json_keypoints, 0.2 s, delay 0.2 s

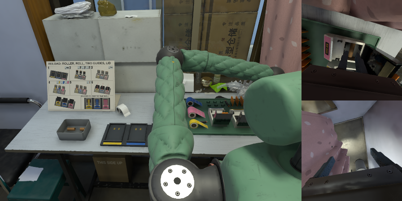R 755 -520 277, 0 0 -100, 0 -100 0, 110. L 646 -235 67, -7 1 -100, -100 0 7, 22. Base. Camera -219 263 726, 83 8 -56, 6 -100 -4
{"right": {"points": [754.7, -520.1, 397.2, 754.5, -454.9, 277.3, 754.6, -584.9, 277.1]}, "left": {"points": [655.3, -235.5, 186.2, 625.5, -234.8, 68.1, 667.5, -234.8, 65.0]}, "base": [0.0, 0.0, 0.000]}

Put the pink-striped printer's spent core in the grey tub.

{"right": {"points": [755.6, -520.2, 396.5, 755.3, -455.0, 276.7, 755.3, -585.0, 276.4]}, "left": {"points": [653.6, -236.8, 152.0, 623.8, -236.1, 33.9, 665.7, -236.1, 30.8]}}
